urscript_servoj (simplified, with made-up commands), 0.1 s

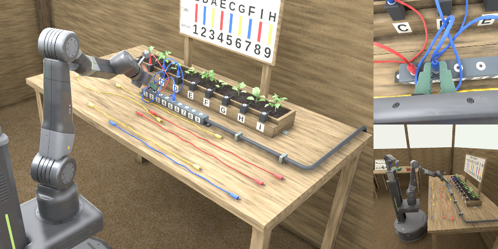R joints -23 21 94 -38 26 52, 635 126 66, 71 1 -70, 1 -100 0, 11. Torso joints 187. Base. Camera -504 -1162 866, 63 59 -50, 70 -71 4
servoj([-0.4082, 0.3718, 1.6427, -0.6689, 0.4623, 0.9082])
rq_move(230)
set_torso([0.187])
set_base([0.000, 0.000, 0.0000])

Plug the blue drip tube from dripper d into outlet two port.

servoj([-0.4063, 0.3845, 1.6567, -0.6891, 0.4482, 0.9317])
rq_move(254)
set_base([0.000, 0.000, -0.0004])
